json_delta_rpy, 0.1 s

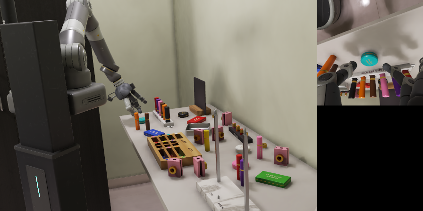R 617 169 58, 23 -39 -89, 88 47 3, 70, tips 0 -48 176, 30 124 157, 0 45 178, -30 124 157. Base. Camera -909 -1161 593, 77 59 -24, 59 -80 -8

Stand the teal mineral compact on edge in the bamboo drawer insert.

{"arm": {"position": {"x": 0.5, "y": -1.8, "z": -2.2}, "rotation": {"roll": -0.1, "pitch": -0.1, "yaw": 1.4}}}
